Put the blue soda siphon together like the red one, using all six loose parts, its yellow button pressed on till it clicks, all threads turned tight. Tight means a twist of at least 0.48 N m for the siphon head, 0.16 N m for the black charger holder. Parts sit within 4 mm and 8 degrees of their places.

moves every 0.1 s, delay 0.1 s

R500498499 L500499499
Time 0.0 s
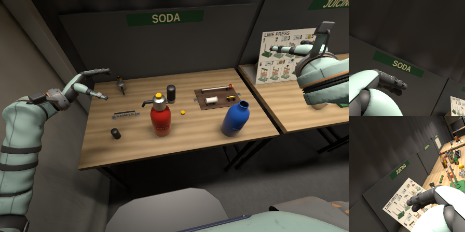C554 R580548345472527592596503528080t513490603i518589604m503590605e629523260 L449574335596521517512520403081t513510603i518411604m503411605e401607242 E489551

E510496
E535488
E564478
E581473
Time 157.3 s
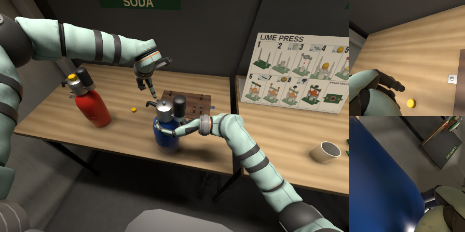C552 R491593321425500566434499425051t508508605i515578605m502566605e577611252 L460609365509599491582487444061t513511603i513411604m505463563e425529312 E512543

R502504500501500499500 L450537508509475511500
R503504501 L479514502505489506500
hold
hold
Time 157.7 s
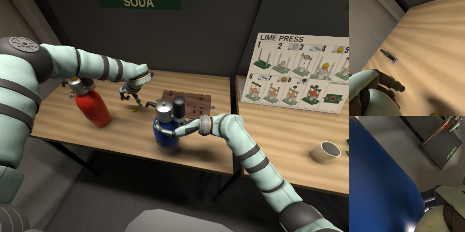C552 R491593321425500566434499425050t508509605i515578605m503566605e577611252 L446619367500600499593499464061t513511603i513411604m505463563e426535313 E512543

hold
hold
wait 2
L502499500
hold
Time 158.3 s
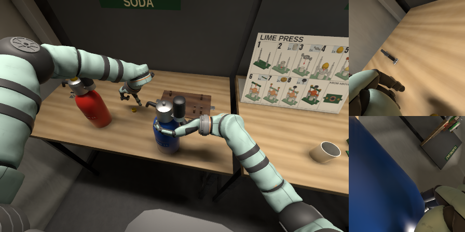C552 R491593321425500566434499425050t508509605i515578605m503566605e577611252 L447619368500600500593500464061t513511603i513411604m505463563e426535313 E512543

hold
hold
L501502500t500495502i500510502
L501506500t500490502i500516502
L501512500t500489501i500516501
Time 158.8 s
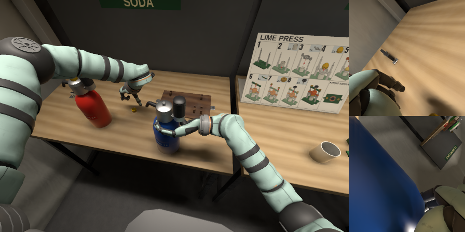C552 R491593321425500566434499425050t508509605i515578605m503566605e577611252 L447620368500600500593500464056t512508604i513416605m505463563e426536314 E512543

L500517500501500500500t500488500i500512500
L500519500t500491500i500509500
L501519500t500490500i500505500
L501517500t500489500i500505500
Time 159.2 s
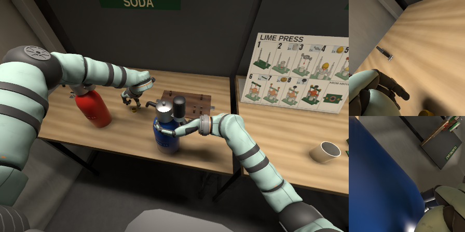C552 R491593321425500566434499425050t508509605i515578605m503566605e577611252 L447628368500600500593500464034t513495605i513432606m505463563e428542314 E512543

L501513500i500505500
L501506499t500502500i500503500
Lt501495499i501511498m500500498
L500499500t500497500i500501500m499500500
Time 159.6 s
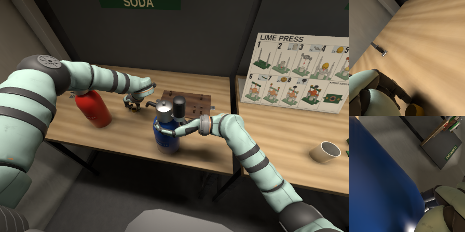C552 R491593321425500566434499425050t508509605i515578605m503566605e577611252 L447633368500600500593500464024t513487605i513437606m505463563e429545315 E512543

Lt500494499i500505499m500500499
Lt499499500i499499501m500500501
Lt500496500i500503500
Lt500496500i500503500
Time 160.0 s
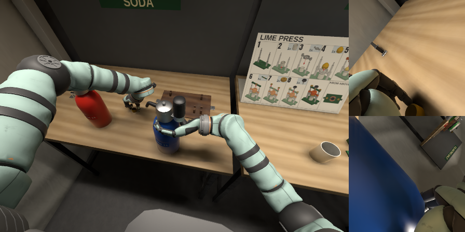C552 R491593321425500566434499425050t508509605i515578605m503566605e577611252 L447633368500600501593500464018t513483604i513442605m505463562e429545315 E512543

Lt500495500i500505500
Lt500495500i500504500
Lt500496500i500504500
Lt500496499i500504499
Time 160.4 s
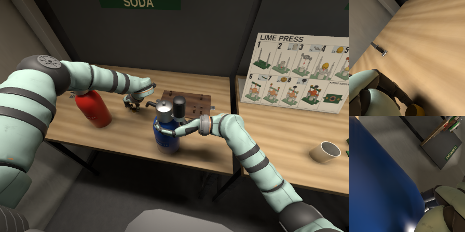C552 R491593321425500566434499425050t508509605i515578605m503566605e577611252 L447633368500600501593500464012t513479605i513445605m505463562e429545315 E512543

Lt501489497i502511496m500500498
Lt502482494i503518493m500500497
Lt502481494i503518493
Lt502481494m500500497
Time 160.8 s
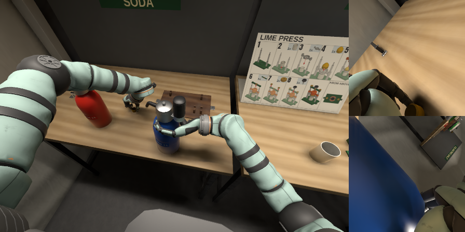C552 R491593321425500566434499425050t508509605i515578605m503566605e577611252 L447633368500600501593500464009t513477604i513447605m505463560e429545315 E512543

Li503518494
Lm500500497
Li503518493
L501498500
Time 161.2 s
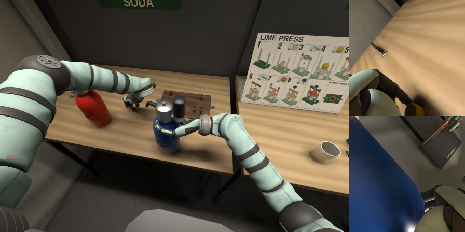C552 R491593321425500566434499425050t508509605i515578605m503566605e577611252 L447633368500600501593500464009t513477604i514447605m505463558e429545315 E512543

L501491500m500500498
L501482499
L503467498500495500500
L505453496500489500500m500500498
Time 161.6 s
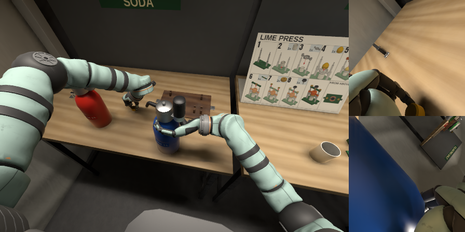C552 R491593321425500566434499425050t508509605i515578605m503566605e577611252 L447629368500600501593500464009t513477604i515448605m505463555e428542314 E512543

L508443492499483500500
L511439489499477500500
L515439486499472500500
L519442483499468500500
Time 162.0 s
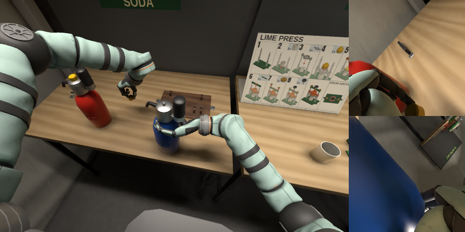C552 R491593321425500566434499425050t508509605i515578605m503566605e577611252 L450606365500600501599500488009t513477604i516448605m505463553e429528313 E512543

L524449478499465501500t504481493m500499499
L528457473499464501500
L532464469499463500500
L535471466499463500500
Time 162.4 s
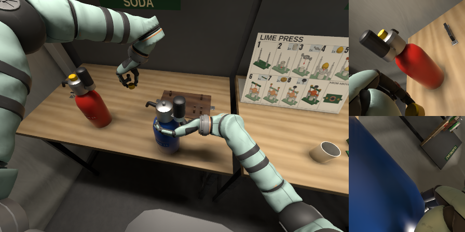C552 R491593321425499566434499425050t508509605i515578605m503566605e577611252 L459584355500600501593500537009t514477604i515448605m505462553e436516311 E512543

R502504501 L538474463499463500500
L540473461499464500500
L540470461499467500500e497503501
L538469462499470500500
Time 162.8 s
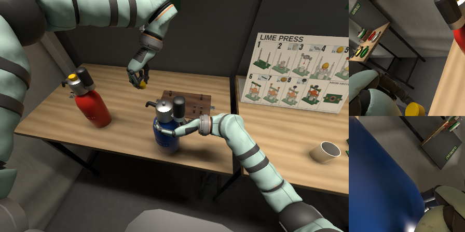C552 R491593321425499566434499425050t508509605i515578605m503566605e577611252 L475572340500600501560499580009t514476604i515447605m505462553e439513310 E512543

L535474466499475499500
L530482471499480499500
L520496480499487500500
L511508490499493500500
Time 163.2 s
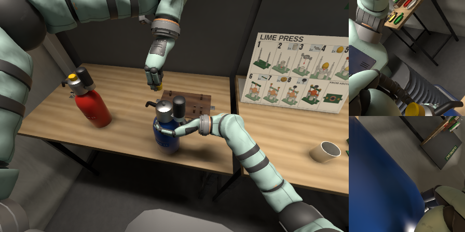C552 R491593321425499566434499425050t508509605i515578605m503566605e577611252 L491561324499600502524499597009t514476604i515447605m505462553e437518312 E512543

L505513496
L502511499499499499500
hold
hold
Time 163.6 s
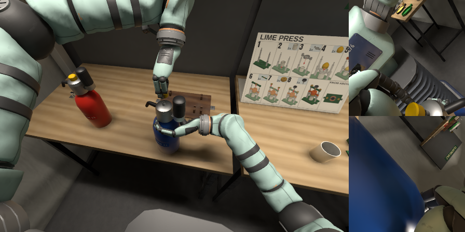C552 R490593321425500566434499425050t508509605i515578605m503566605e577611252 L492565322500600501520499598009t514476604i515447605m505462553e436521313 E512543

hold
L500501498498500500500
L499503497497500500500
L498503497496500499500
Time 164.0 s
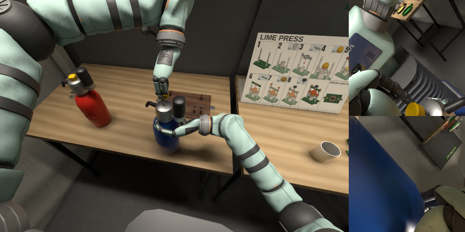C552 R491593321425499566434499425050t508509605i515578605m503566605e577611252 L492566322500600499520501598009t514476604i515447605m505462553e436522313 E512543

L499502497496500499500
L500504497
L500507499
L500510500
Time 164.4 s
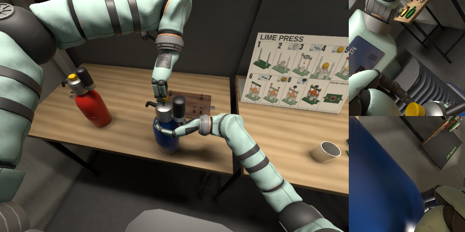C552 R491593321425499566434499425050t508509605i515578605m503566605e577611252 L492568320501600495520505598009t514476604i515447605m505462553e435524313 E512543

L501512500
L501508500
hold
hold
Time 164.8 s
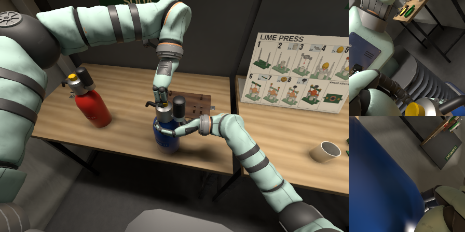C552 R491593321425500566434499425050t508509605i515578605m503566605e577611252 L492572320501600495520505598009t514476604i515447605m505462553e435526314 E512543

Lt502486496i500515495
Lt501495499i500505499
Lt500501500i501500500
Li501499500
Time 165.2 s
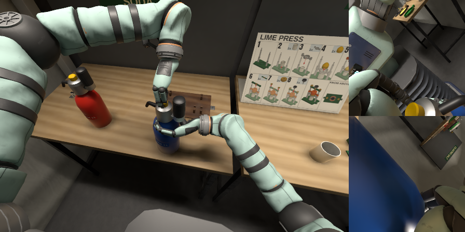C552 R491593321425499566434499425050t508509605i515578605m503566605e577611252 L492572320501600495520505598010t515477604i515446605m505462553e435526314 E512543

Lt500502500i501499500
Lt500502500i501498500
Lt500502500
Li500499500
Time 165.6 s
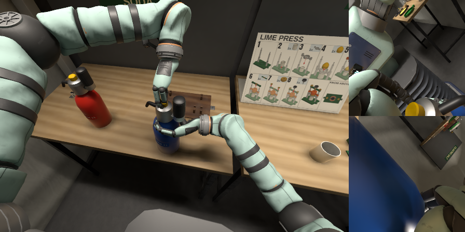C552 R491593321425499566434499425050t508509605i515578605m503566605e577611252 L492572320501600495520505598014t515479604i516444606m505462553e435526314 E512543

L500498499t498498501i497501500m500501510
L500491499503500501500t498498500i497502499
L500484499505500502500t499493499i498506498m500501506
L500488499t499499500i499500500m500500503
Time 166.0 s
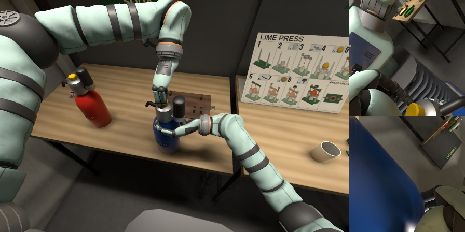C552 R490593321425500566434499425050t508509605i515578605m503566605e577611252 L491571320500600496520503598013t513479605i514444605m505464560e434525313 E512543

L501495500t500495499i500503499m500500501
Lt500492498i501508498m500500498
Lt501490497i501511497
Lm500500497
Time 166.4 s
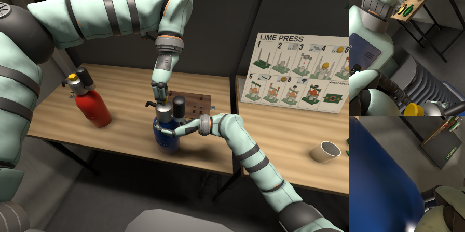C552 R490593321425499566434499425050t508510605i515578605m503566605e577611252 L491568320499600499520501598010t513477604i513446605m505464562e435523313 E512543

Lt501491498m500500497
hold
Lm500500497
hold
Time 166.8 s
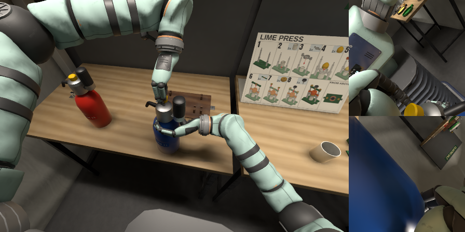C552 R491593321425499566434499425050t508510605i515578605m503566605e577611252 L491568320499600499520501598009t513477604i513447605m506463557e435523313 E512543

hold
L500498499501503500500t500495499i501504499
L499497499502508499500t500500499i500501500m500500501
L498495498504515498500t500501500i500499500
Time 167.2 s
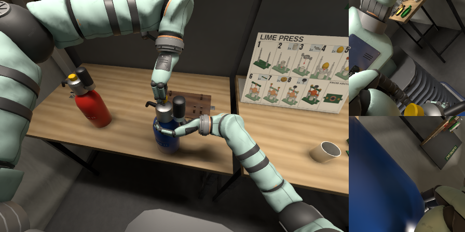C552 R491593321425500566434499425050t508510605i515578605m503566605e577611252 L491567320500600501525499597010t513478604i513446605m506464556e435522313 E512543

L498492497506521498500t500502500i500498500
L497490497507526497500t500502500i500498500
L496489496508530496500t500503500i500497500
L495489496508531496500t500507500i500492500m500500502
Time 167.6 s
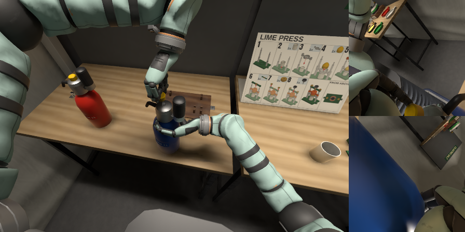C552 R490593321425499566434499425050t508510605i515578605m503566605e576611252 L490564319506599509554490583014t513480604i513444605m506463557e435516311 E512543

L494489497508531497500i500492500m500500504
L494488497508530497500m500500504
L495487497508529496500t500503500i500497500m500500503
L495490497507524497500m500500502
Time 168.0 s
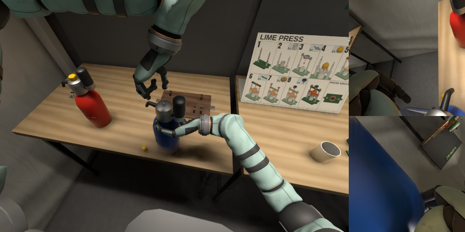C552 R490593321425499566434499425050t508510605i515578605m503566605e576611252 L487559318519597516587476542024t513486604i513436605m506464561e431505305 E512543

L496494498505517498500
L499499500502510499500
L501503501501504500500
L502503501
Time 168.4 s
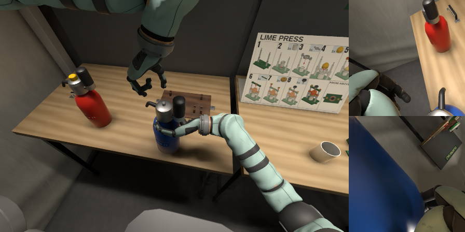C552 R491593321425500566434499425050t508510605i515578605m503566605e577611253 L486558317524596517593472525025t513487604i513435605m506464562e429503303 E512543

hold
hold
Li500499500
hold
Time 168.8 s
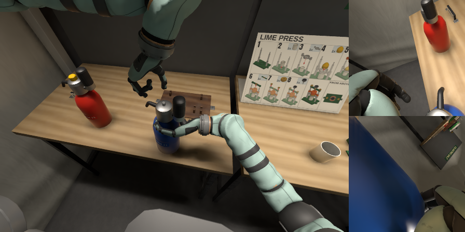C552 R491593321425500566434499425050t508510605i515578605m503566605e577611252 L486559318524595518593472525025t513487604i513435605m506464562e429503303 E512543

hold
L501498501498496501500t500499500i500501500
L502496502496491502500t500498500i500502500
L502493504494483502500t500493500i500506500m500500499
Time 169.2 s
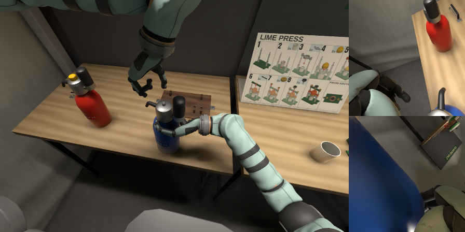C552 R491593321425500566434499425050t508510605i515578605m503566605e577611253 L487558318522596517592474530025t513487604i513435605m506464562e429503303 E512543

L502491506493474501500t500500501i500500501m500500501
L503490509493468499500t500496500i500504500m499500500
L503490512495465498500t500501500i500499500m500500501
L503491515497464496500
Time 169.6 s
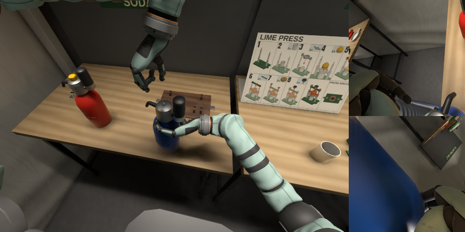C552 R490593321425500566434499425050t508510605i515578605m503566605e576611252 L487555321516598515572479566020t513483604i513438605m505464562e432505305 E512543

L504492517499464494500t500501500i500499500
L504495520500464493500
L504497524501464492500
L505502527503465491500
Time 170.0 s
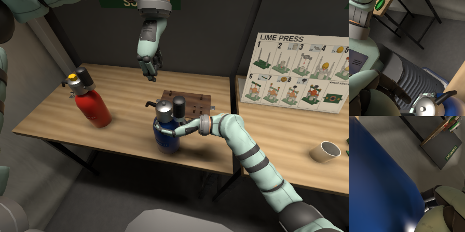C552 R491593321425500566434499425050t508510605i515578605m503566605e577611252 L489552331515596523517475595021t513484604i513437605m506464563e428513308 E512543

L505508528504465489500
L505516529505465487500e481534505
L506526530505467486500
L506539530505470485500
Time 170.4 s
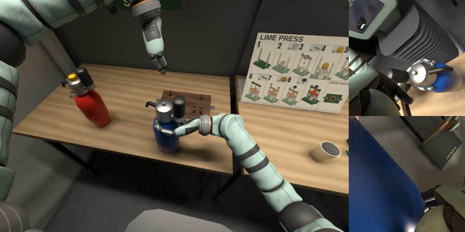C552 R491593321425500566434499425050t508510605i515578605m503566605e577611252 L491559344516592537462472588021t513484604i513437605m506464563e420527310 E512543

L505550528505472484500
L505556524505477485500
L505560519505482486500
L505562514504486486500
